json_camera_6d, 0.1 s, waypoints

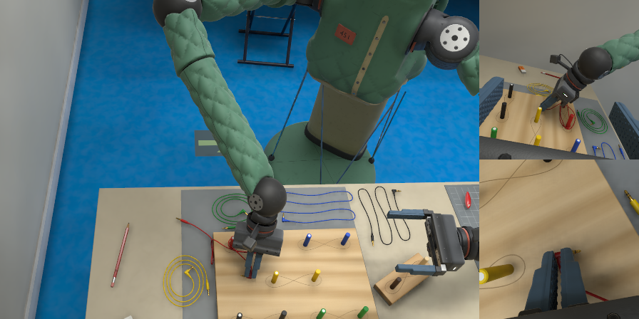R 29 270 1163, -16 89 42, -98 -19 4, 6. L 329 169 1007, -100 -4 0, 3 -83 56, 110. Camera 1122, 9 -60 -79
{"right": {"position": [0.029, 0.270, 1.163], "rotation": [-0.112, 0.405, -0.907, -0.981, -0.189, 0.036], "gripper": 0.006}, "left": {"position": [0.329, 0.169, 1.007], "rotation": [0.022, -0.559, -0.829, 0.028, -0.828, 0.560], "gripper": 0.110}}

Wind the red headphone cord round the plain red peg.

{"right": {"position": [0.035, 0.276, 1.160], "rotation": [-0.102, 0.401, -0.910, -0.982, -0.186, 0.028], "gripper": 0.000}, "left": {"position": [0.329, 0.169, 1.007], "rotation": [0.022, -0.560, -0.828, 0.029, -0.828, 0.561], "gripper": 0.110}}
